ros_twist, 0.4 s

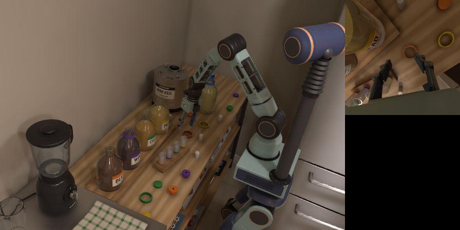R 473 -156 86, 10 -3 -99, -38 -93 -2, 76. Base. Camera -106 1317 1219, 34 -75 -56, -88 -47 9

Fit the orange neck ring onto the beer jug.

twist: {linear: {x: -0.010, y: -0.065, z: -0.026}, angular: {x: -0.01, y: 0.02, z: -0.03}}
gripper: {position: 0.076}
cmd_vel: {linear: {x: 0.000, y: 0.000}, angular: {z: 0.000}}
